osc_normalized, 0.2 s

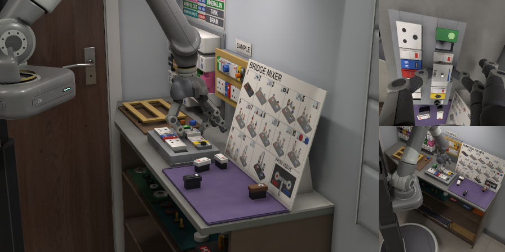R 427 374 62, 5 6 -100, 70 71 8, 40, tips 0 -33 175, 30 95 176, 0 30 178, -30 95 177. Base. Camera 1068 -1284 633, -35 89 -30, 93 36 0

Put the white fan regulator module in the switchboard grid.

[0.000, 0.000, 0.009, 0.000, 0.000, 0.000, 0.46, 0.000, -0.062, 0.012, 0.000, 0.000, 0.000, 0.000, 0.090, 0.020, 0.000, 0.000, 0.000, 0.000, 0.000, 0.000]
